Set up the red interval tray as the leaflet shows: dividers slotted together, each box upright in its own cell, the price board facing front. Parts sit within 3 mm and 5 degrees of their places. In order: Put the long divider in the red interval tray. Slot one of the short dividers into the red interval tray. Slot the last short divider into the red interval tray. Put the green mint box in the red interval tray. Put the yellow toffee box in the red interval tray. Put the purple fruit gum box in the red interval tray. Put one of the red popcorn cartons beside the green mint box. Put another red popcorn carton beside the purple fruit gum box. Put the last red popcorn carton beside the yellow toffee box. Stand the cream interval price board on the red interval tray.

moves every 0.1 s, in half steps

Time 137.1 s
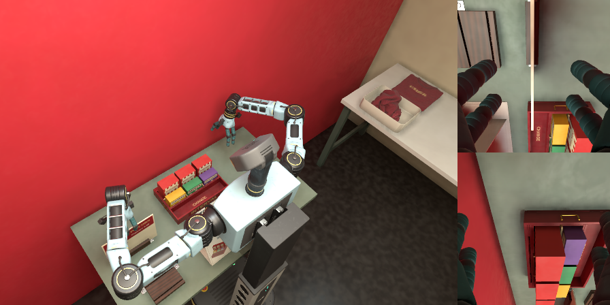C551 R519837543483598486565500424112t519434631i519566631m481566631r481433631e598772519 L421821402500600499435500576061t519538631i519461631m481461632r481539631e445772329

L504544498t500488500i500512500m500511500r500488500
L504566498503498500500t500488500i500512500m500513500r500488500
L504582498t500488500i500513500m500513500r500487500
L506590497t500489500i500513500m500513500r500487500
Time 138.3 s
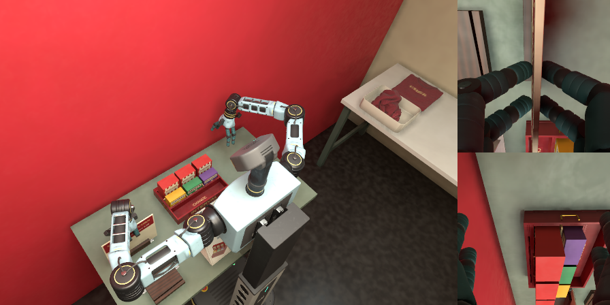C551 R519837543483598486565500424112t519434631i519566631m481566631r481433631e598772519 L422844402500600501435499576002t519511629i519492628m481492628r481509629e444773330

Lt500504502i500492503m500492503r500507503
Lt500505502i500490503m500490503r500508503
Lt500505502i500489504m500489504r500509503
Lt500502501i500496501m500496501r500503501
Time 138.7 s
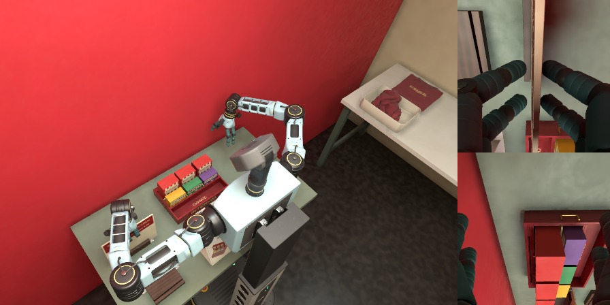C551 R519837543483598486565500424112t519434631i519566631m481566631r481433631e598772519 L422844402500600501435499576014t519515631i519484631m481484631r481516631e444773330

Lt500498500i500502500m500502500r500497500
Lt500495499i500507499m500507499r500494499
Lt500494500r500494500
Lt500495500i500505500m500505500r500494500
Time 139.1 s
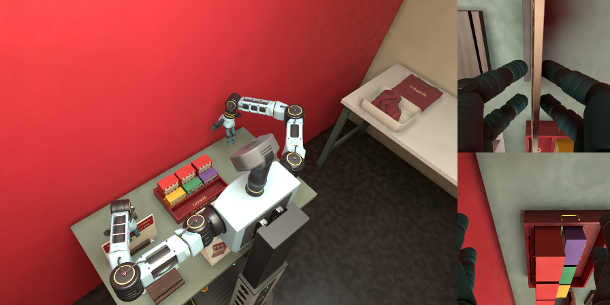C551 R519837543483598486565500424112t519434631i519566631m481566631r481433631e598772519 L422844402500600501435499576007t519511631i519488631m481488631r481512631e444773330

Lt500496500i500505500m500505500r500495500
Lt500495500i500505500m500505500r500494500
Lt499500500i500505500m500505500r500495500
Lt500492496i500512494m500512494r500487494
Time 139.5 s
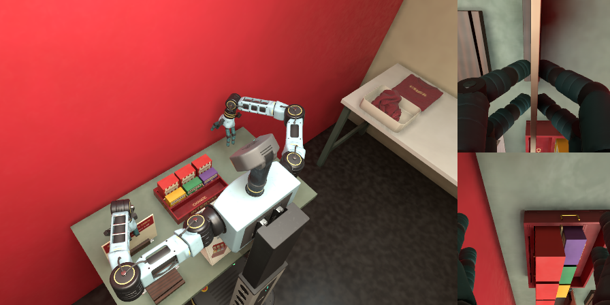C551 R519837543483598486565500424112t519434631i519566631m481566631r481433631e598772519 L422844402500600501435499576001t519508632i519491632m481491632r481508632e444773330

Lt500481488i500529481m500529481r500471480
Lt500471480i500540466m500540466r500459464
Lt500471479i500540464m500541464r500459462
L501484499i500540465m500540465r500460464
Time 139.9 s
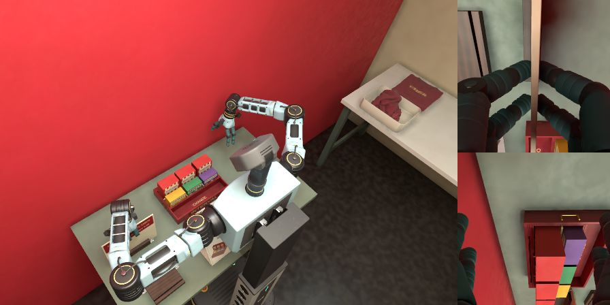C551 R519837543483598486565500424112t519434631i519566631m481566631r481433631e598772519 L422844402500600500435500576000t518506630i519493630m481493631r481506631e444773330

L503464500t500473481
L501436501
L502410504
L499388513
